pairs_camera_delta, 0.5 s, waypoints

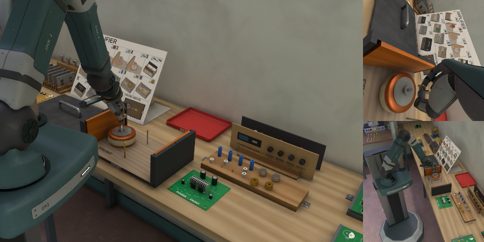R -202 -6 1281, 30 81 51, -16 -48 86, 3, tips 18 34 107, 19 57 108, 7 45 64. Base. Camera 722, 5 -88 -48

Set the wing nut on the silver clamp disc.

position x=-1 y=+8 z=+5 rotation rx=+0.1 ry=-0.1 rz=+0.1 grip=-2 thumb thumb_x=-1 thumb_y=+2 thumb_z=-1 index index_x=+1 index_y=-3 index_z=-2 middle middle_x=+0 middle_y=-1 middle_z=+3 | base forward=+0 left=+0 turn_left=+0.0
